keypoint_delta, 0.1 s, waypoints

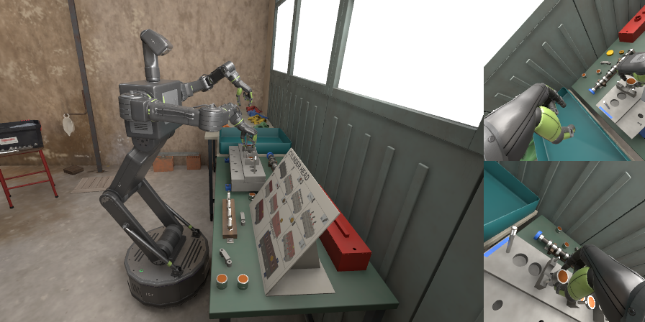R 56 445 1222, 4 100 0, 100 -4 8, 15, tips 16 25 124, 16 65 125, 6 45 63, -10 43 56, -22 42 50. L 25 263 1437, 1 100 -1, -99 1 16, 25, tips 15 -19 124, 15 -75 125, 6 -44 74, -10 -40 66, -21 -39 60. Base. Camera 1403, 1 40 92, 100 -3 0

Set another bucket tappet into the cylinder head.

R502516504512500501483501498t501517496i502483495m500500500r500500500l501499501 L500500500496501502505500499t500500500i500500500m500500500r500500499l500500500 B500501500
